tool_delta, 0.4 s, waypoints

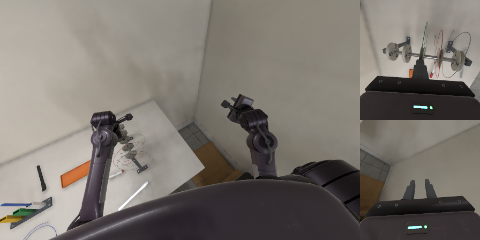R 253 457 436, 3 50 87, 33 -82 46, 26. L -314 604 324, -11 98 17, 53 20 -82, 0. Base. Camera 847, 0 81 59, 100 0 0

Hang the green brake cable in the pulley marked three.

R500500500 L501500489501499500515 B500500500
